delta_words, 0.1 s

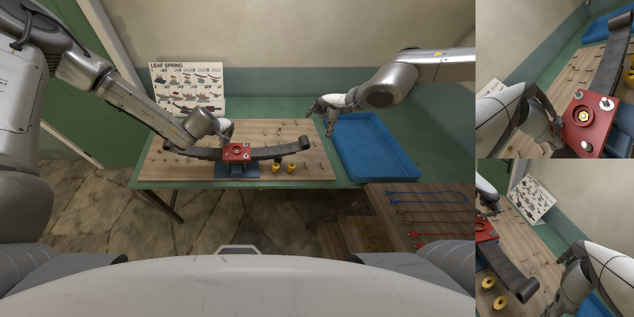R 294 412 442, 0 100 0, -34 0 94, 69, tips 9 -7 133, 16 109 135, 7 47 81, -11 43 71. L -48 525 456, -1 100 4, -46 3 -89, 7, tips 17 -35 122, 18 -67 124, 7 -49 68, -11 -47 60. Base. Head 0 55. Camera 690, 0 82 57, 100 0 0

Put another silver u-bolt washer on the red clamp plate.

R right 0 tipaway 0 open 1t500500500m500500500r500500500 L down 14 tipaway 0 close 7t499491497i501509496m500500500r500500500 B500500500
